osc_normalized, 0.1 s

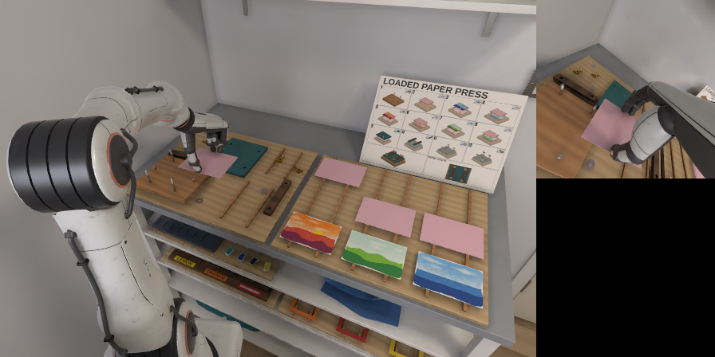R 618 60 138, 1 -1 -100, 94 -34 2, 83, tips 20 14 177, 34 116 178, 9 120 178, -14 60 79, -31 59 72. Base. Camera -159 -250 742, 75 12 -66, 11 -99 -5

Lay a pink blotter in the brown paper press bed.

[0.019, 0.147, 0.027, 0.000, 0.000, 0.000, 0.00, 0.000, 0.000, 0.000, 0.000, 0.000, 0.000, 0.000, 0.000, 0.000, 0.000, 0.000, 0.000, 0.000, 0.000, 0.000, 0.000, 0.000, 0.000]
